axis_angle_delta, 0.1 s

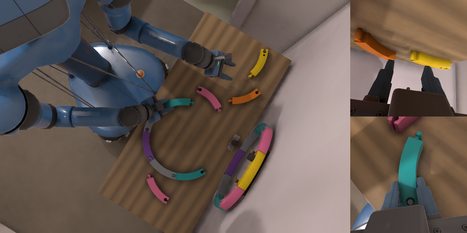R 361 70 26, 34 59 -73, 87 -49 1, 28. L 478 325 83, 65 30 -70, -41 91 0, 47. Base. Camera 461 -7 1462, -3 4 -100, 79 61 0

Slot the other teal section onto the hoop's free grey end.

right position: -0.1 -0.1 -1.4; rotation: 0.90 -0.44 0.00 1.1; gripper: 0.0
left position: 0.1 0.0 0.0
base: 0.0 0.0 0.0
